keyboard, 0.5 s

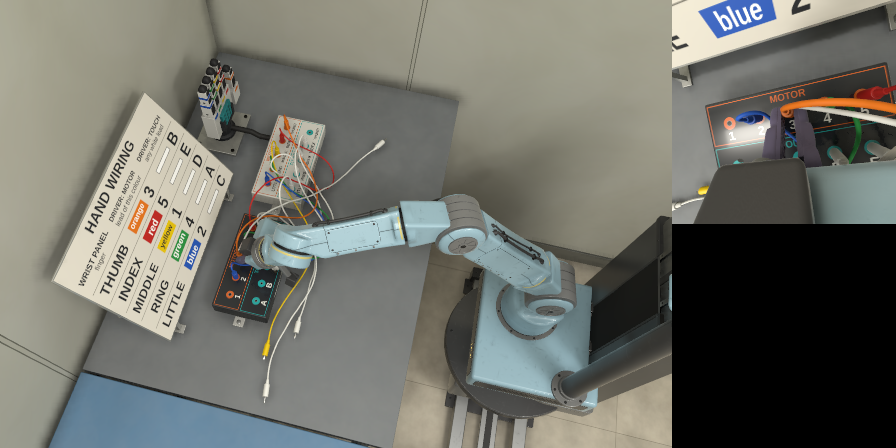R -189 1225 507, -62 76 18, 28 0 96, 10. Base. Camera 1296, 1 90 43, 100 -1 0

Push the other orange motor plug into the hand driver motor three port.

> f13 x10
